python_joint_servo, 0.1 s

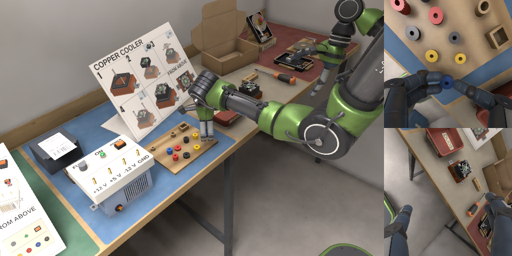R joints -14 -3 116 20 -112 31, 491 -80 172, 57 14 -81, 80 -30 51, 126, tips 0 -75 146, 12 74 147, -12 74 147. L joints 11 10 80 30 -62 128, 578 272 38, 0 1 -100, 84 -54 -1, 15, tips 0 16 128, 12 -15 130, -12 -16 130. Torso joints 781. Base. Camera -64 722 703, 66 -41 -63, -57 -82 -7
right.servo_j([-0.252, -0.048, 2.032, 0.347, -1.962, 0.547])
right.gripper.move(0.126)
right.move_thumb(0.000, -0.075, 0.146)
right.move_index(0.012, 0.074, 0.147)
right.move_middle(-0.012, 0.074, 0.147)
left.servo_j([0.197, 0.177, 1.395, 0.520, -1.090, 2.242])
left.gripper.move(0.015)
left.move_thumb(0.000, 0.016, 0.128)
left.move_index(0.012, -0.015, 0.130)
left.move_middle(-0.012, -0.016, 0.130)
torso.move(0.781)
base.move(0.000, 0.000, 0.000)

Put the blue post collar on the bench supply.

left.servo_j([0.251, 0.187, 1.531, 0.501, -1.253, 2.273])
left.gripper.move(0.000)
left.move_thumb(0.000, 0.013, 0.127)
left.move_index(0.012, -0.012, 0.129)
left.move_middle(-0.012, -0.013, 0.129)
